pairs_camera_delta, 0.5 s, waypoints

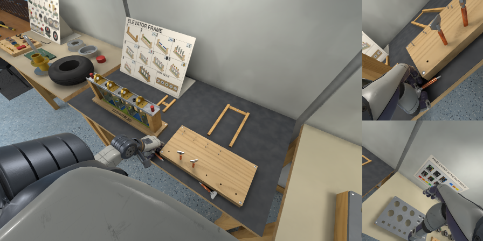R 580 131 80, 0 62 79, 56 -65 51, 96, tips 15 -12 123, 21 106 124, 4 106 125, -13 107 122, -28 104 102. L -125 161 768, 0 61 79, -68 58 -45, 11, tips 18 -28 106, 17 -66 108, 6 -43 74, -10 -40 66, -21 -39 60. Base. Camera 700, 0 -62 -79

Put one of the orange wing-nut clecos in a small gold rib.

R: position x=+0 y=+0 z=+0 | L: position x=+0 y=+0 z=+1 rotation rx=-0.1 ry=+0.0 rz=+0.0 grip=-9 thumb thumb_x=+0 thumb_y=-5 thumb_z=+0 index index_x=+1 index_y=+7 index_z=+0 middle middle_x=+0 middle_y=+0 middle_z=+0 ring ring_x=+0 ring_y=+0 ring_z=+0 little little_x=+0 little_y=+1 little_z=+0 | base forward=+0 left=+0 turn_left=+0.0
